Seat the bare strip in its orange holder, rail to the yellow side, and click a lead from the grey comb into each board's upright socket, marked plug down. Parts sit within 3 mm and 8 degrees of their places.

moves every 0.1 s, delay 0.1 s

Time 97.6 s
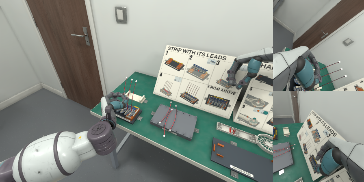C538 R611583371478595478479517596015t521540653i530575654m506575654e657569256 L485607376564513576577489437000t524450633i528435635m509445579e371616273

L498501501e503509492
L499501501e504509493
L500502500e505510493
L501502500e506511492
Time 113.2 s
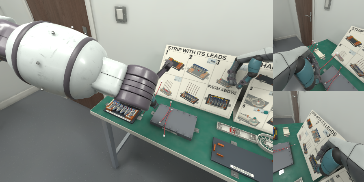C538 R611583371478595478479517596015t521540653i530575654m506575654e657568256 L512591349558578523555483418000t524450633i528435635m509444579e382517315

L462496512505514481500e423512441
L462497515504515480500e431512437
L461499519503516479500e437525436
L459503523502516478500
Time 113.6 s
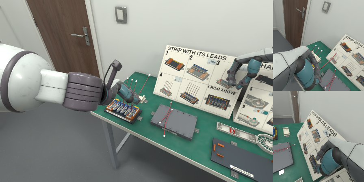C538 R611584371478595478479517596015t521540653i530575654m506575654e657569256 L498589354580559512531477408000t524450633i528435635m509444579e353525291

L459508527501516478500
L463508530500515478500
L470513536499514478500
Re500500500 L480521543498514479500e515508524
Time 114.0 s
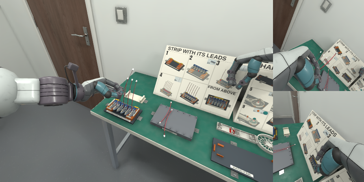C538 R611583371478595478479517596015t521540653i530575654m506575654e657569257 L483590363595531492501473404000t524450633i528435635m509444579e345531280

L490529544497514480500e524522537
Re500500500 L499535536496512483500t500497499i500503499m500500501e528529540
L503532527497507487500i500502499m500500502e526528534
L504527515498503491500m500501503
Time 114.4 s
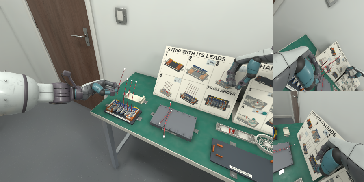C538 R611584371478595478479517596015t521540653i530575654m506575654e657569256 L480602377596505472475472407000t524450633i528435635m509444579e356540295

L503515507499500494500m500501503
L501508502m500501503
hold
L500500501m500500502
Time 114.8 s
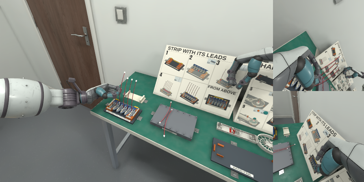C538 R611583371478595478479517596015t521540653i530575654m506575654e657569257 L481607380596498471472473408000t524450633i528435635m509446583e358545298

hold
L500501499
L499502496501499497500
L497504493501498495500
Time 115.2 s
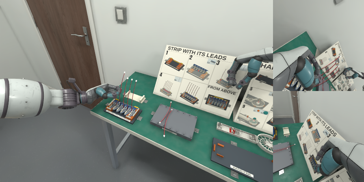C538 R611583371478595478479517596015t521540653i530575654m506575654e657569256 L481607380596498472472473408000t524450633i528435635m509445585e357546297

L497507492501498495500
L498507494502498496500
L499507497
L499505499500500499500
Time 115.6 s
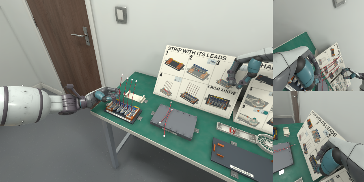C538 R611583371478595478479517596015t521540653i530575654m506575654e657569256 L480609377596493474473477407000t524450633i528435635m509445585e356551295

L500502500500500499500
hold
hold
hold
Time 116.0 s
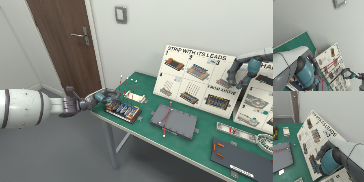C538 R611583371478595478479517596015t521540653i530575654m506575654e657569256 L480610377596492474473477406000t524450633i528435635m509445585e355552295

L500500500
L500501500
hold
L500501500
L500501500
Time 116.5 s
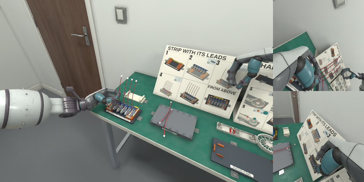C538 R611583371478595478479517596015t521540653i530575654m506575654e657569256 L480610377596492474473477406000t524450633i528435635m509445585e356553295

L500502500
hold
L500502500
L500502500
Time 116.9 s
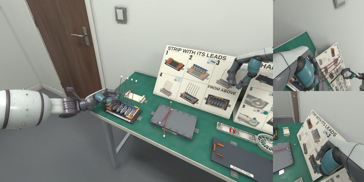C538 R611583371478595478479517596015t521540653i530575654m506575654e657569256 L480611377596492474473477406000t524450633i528435635m509445585e356553295

L500502500
hold
L500501500
hold
hold
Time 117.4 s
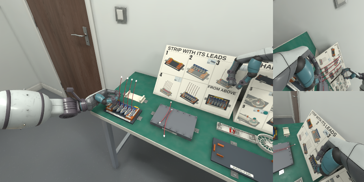C538 R611583371478595478479517596015t521540653i530575654m506575654e657569256 L480612377596492474473477406000t524450633i528435635m509445585e356553295

Lt500498499i500502499
L500501500t500499500i500501500
Lt500501500i500499500
hold
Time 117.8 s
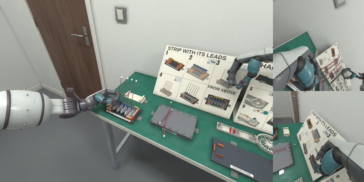C538 R611583371478595478479517596015t521540653i530575654m506575654e657569256 L480612377596492474473477406000t524450633i528435635m509445585e356553295

L500500500501500503500t500502500i500498500
L500499500503500507500
L500499500507500513500t500504500i499496500m500500501
L500502500510500520500t500507500i499492500m500500504
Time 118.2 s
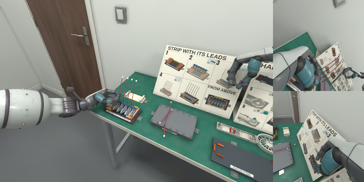C538 R611583371478595478479517596015t521540653i530575654m506575654e657569256 L480612377597499474475478406000t524452633i528433635m509445585e355550294

L500504500511500523500t500506500m500500503
L500505499512500523500m500500503
L501507499512500524500m500500505
L501508500511499524500
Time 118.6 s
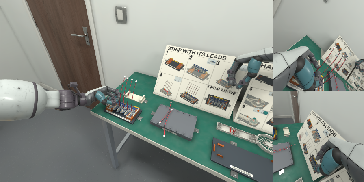C538 R611583371478595478479517596015t521540653i530575654m506575654e657569256 L479616377591534477480487403002t524458633i527426635m509446588e354539294

L502509500512499524500
L501510499511500523500
L501509499508500518500
L501508500506500512500
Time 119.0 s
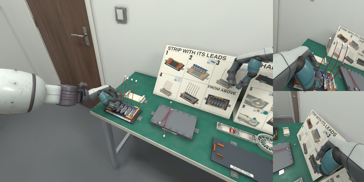C538 R611583371478595478479517596015t521540653i530575654m506575654e657569257 L479621377575565486484498401002t524458633i527425635m509446592e357529297

L500508500503500506500
L501506500
hold
hold
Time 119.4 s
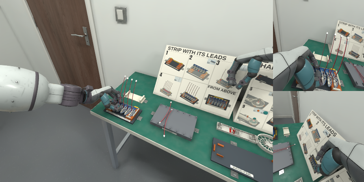C538 R611583371478595478479517596015t521540653i530575654m506575654e657569256 L479624378570571489484500401002t524458633i527425635m509446592e358529298

hold
L498501498t500496500i500503500
L496502497t500494500i500504500
L497502497i500504500
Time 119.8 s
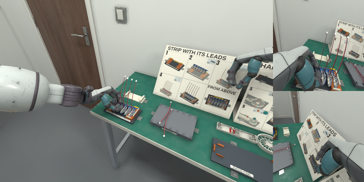C538 R611583371478595478479517596015t521540653i530575654m506575654e657569256 L479624377570571489484500401000t524456633i527427635m509446592e358529297

Lt500496500i500505500
L500501500t500497500i500505500
L500502501t500497500i500505500
L500504500t500501500i500501500
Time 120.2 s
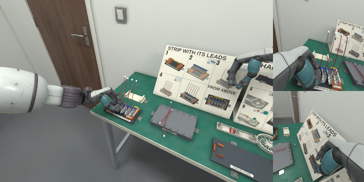C538 R611583371478595478479517596015t521540653i530575654m506575654e657569256 L478625377570570489484500401000t524452633i527432635m509446592e358529297

L501505500t500498499i500502499m500500499
L501506500t501496498i501504498m500500496
L501507500i501504498
L502509500m500500496
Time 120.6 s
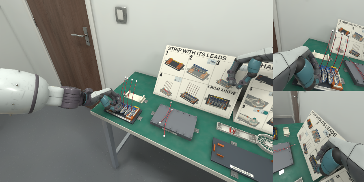C538 R611583371478595478479517596015t521540653i530575654m506575654e657569257 L478626377570570489484500401000t525450632i528434635m509445590e358531297

L502511500i501505498m500500496
L502513500t500496499m500500496
L503513500m500500496
hold
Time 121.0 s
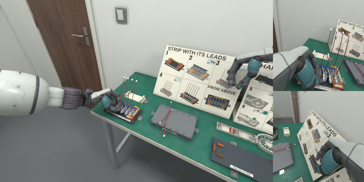C538 R611583372478595478479517596015t521540653i530575654m506575654e657569257 L478627377570570489484501401000t526451631i528434634m509445585e357533298

Lm500500496
L503508499
L502504499m500500496
L502501500
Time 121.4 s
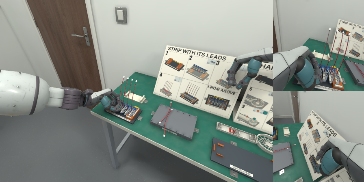C538 R611583372478595478479517596015t521540653i530575654m506575654e657569257 L478627377570570489484501401000t526451631i528434634m509445581e357533298

L502499500
L502499499
Lt500495498m500499500
hold
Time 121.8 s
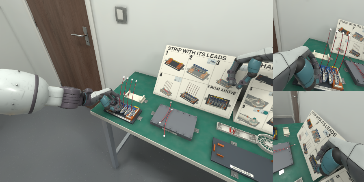C538 R611583371478595478479517596015t521540653i530575654m506575654e657569256 L478626377570570489484500401000t525451632i528434635m509445579e357531297

hold
L502499500t500498499i500502499
Lt500501500i500501500m500501500
Li500499500
Lt500501500
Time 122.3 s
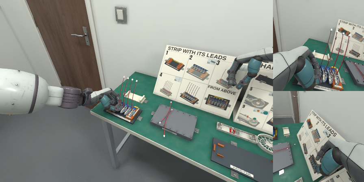C538 R611583371478595478479517596015t521540653i530575654m506575654e657569256 L478626377570570489484500401000t525451632i528434635m509445579e358531297

L501499500t500501500i500498500
L500498500t501502500i500498500
L498495500t501506501i500495500m500500501
L494492500t500508501i499492500m500501507
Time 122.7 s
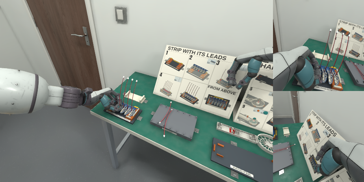C538 R611583371478595478479517596015t521540653i530575654m506575654e657569256 L478625377570570489484500401000t525453632i528432635m509445579e357530297

L491490501t499505501m500501509
L490490502i499496500m500501509
L494493501m500499507
hold
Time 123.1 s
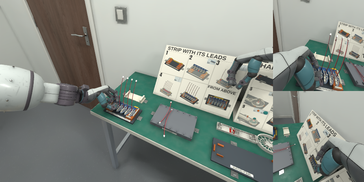C538 R611583371478595478479517596015t521540653i530575654m506575654e657569257 L475621377570570489484500401003t524459633i527425635m509447589e356525295

L500501500m500499503
hold
hold
hold
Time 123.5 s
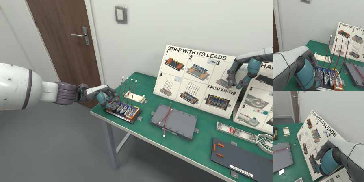C538 R611583371478595478479517596015t521540653i530575654m506575654e657569256 L474621377570570489484500401003t524459634i527424635m509446593e357525295

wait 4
Le500502500
Le499502499
Le498503499
Le498503498
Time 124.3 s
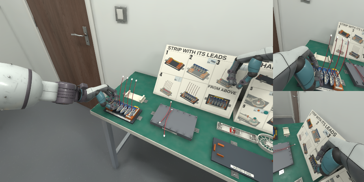C538 R611583371478595478479517596015t521540653i530575654m506575654e657568256 L474621377570571489484500401003t524459634i527424635m509446593e356525295

Le498504499
Le498506498
Le499503499
Le497506498
